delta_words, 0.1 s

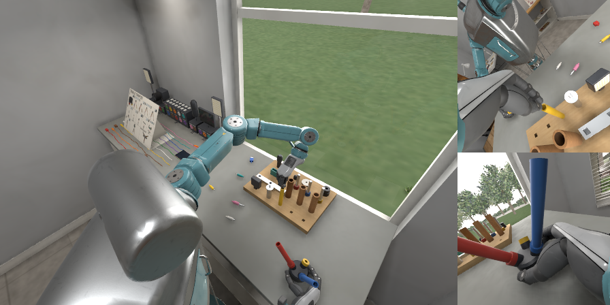R 202 845 305, -9 36 93, 100 0 10, 66, tips 15 6 124, 24 88 126, 6 87 125. L 185 691 596, 0 100 0, 71 0 70, 0, tips 15 -41 124, 24 -50 125, 7 -50 125. Base. Camera 863, -4 65 76, 100 6 0

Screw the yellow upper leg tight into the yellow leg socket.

R right 0 cw 1 open 19t500490500i500510500m500511500 L right 0t500497499i499502500m500501500
